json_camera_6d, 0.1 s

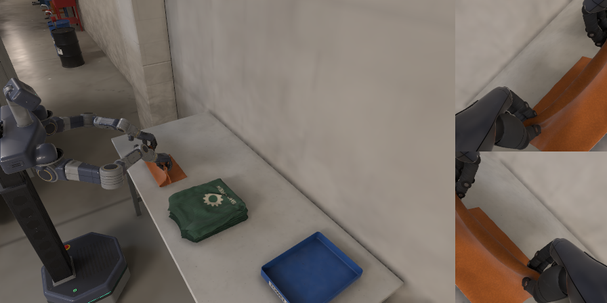R -366 97 1785, 8 76 64, 70 -50 51, 1, tips 16 39 123, 20 55 125, 4 55 124, -12 51 122, -28 53 109. L -477 -12 1934, 10 79 61, -95 26 -18, 0, tips 18 -41 124, 23 -55 127, 4 -51 125, -13 -47 122, -28 -49 109. Base. Camera 1231, -1 -81 -59
{"right": {"position": [-0.366, 0.097, 1.785], "rotation": [-0.707, -0.412, 0.574, 0.703, -0.498, 0.508], "gripper": 0.001, "thumb": [0.016, 0.039, 0.123], "index": [0.020, 0.055, 0.125], "middle": [0.004, 0.055, 0.124], "ring": [-0.012, 0.051, 0.122], "little": [-0.028, 0.053, 0.109]}, "left": {"position": [-0.477, -0.012, 1.934], "rotation": [0.298, 0.557, -0.776, -0.949, 0.262, -0.176], "gripper": 0.000, "thumb": [0.018, -0.041, 0.124], "index": [0.023, -0.055, 0.127], "middle": [0.004, -0.051, 0.125], "ring": [-0.013, -0.047, 0.122], "little": [-0.028, -0.049, 0.109]}, "base": [0.000, 0.000, 0.000]}

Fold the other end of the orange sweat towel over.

{"right": {"position": [-0.355, 0.099, 1.795], "rotation": [-0.707, -0.408, 0.577, 0.704, -0.477, 0.526], "gripper": 0.000, "thumb": [0.017, 0.052, 0.118], "index": [0.020, 0.047, 0.122], "middle": [0.004, 0.054, 0.123], "ring": [-0.012, 0.051, 0.122], "little": [-0.028, 0.053, 0.109]}, "left": {"position": [-0.466, -0.009, 1.944], "rotation": [0.298, 0.556, -0.776, -0.951, 0.239, -0.194], "gripper": 0.000, "thumb": [0.020, -0.073, 0.107], "index": [0.019, -0.032, 0.116], "middle": [0.005, -0.042, 0.121], "ring": [-0.013, -0.047, 0.122], "little": [-0.027, -0.049, 0.109]}, "base": [0.000, 0.000, 0.000]}
